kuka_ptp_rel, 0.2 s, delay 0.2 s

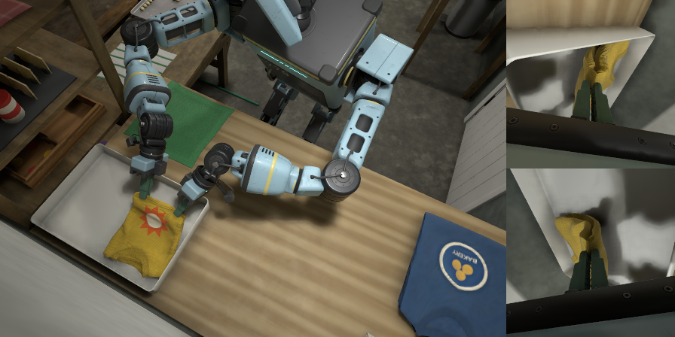R joints 120 30 -94 88 55 -54 -32, 704 -102 89, 66 22 -72, -71 -12 -69, 4. L joints 114 18 -85 87 43 -67 -11, 682 14 91, 70 -18 -69, 72 11 69, 5. Torso joints 339. Base. Camera 841 346 991, -39 -25 -89, -60 80 4

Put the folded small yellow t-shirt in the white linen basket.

R: PTP_REL {A1 -0.62, A2 0.54, A3 -0.11, A4 0.88, A5 0.53, A6 -0.37, A7 0.20}
R: GRIP(0.0)
L: PTP_REL {A1 -0.72, A2 0.04, A3 0.05, A4 0.55, A5 0.81, A6 -0.55, A7 0.27}
L: GRIP(0.0)
